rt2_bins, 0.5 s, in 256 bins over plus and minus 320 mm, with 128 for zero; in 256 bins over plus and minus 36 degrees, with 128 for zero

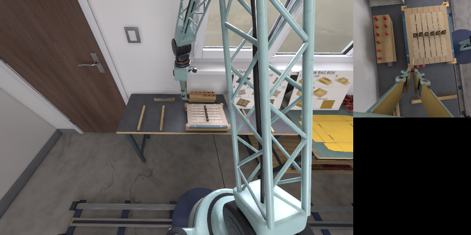R 743 151 132, -3 -10 -99, -97 26 0, 11. Base. Head 0 50. Camera 57 210 707, 64 0 -77, 0 -100 0

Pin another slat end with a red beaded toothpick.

0 106 150 115 43 147 157 255 128 128 128 128 128
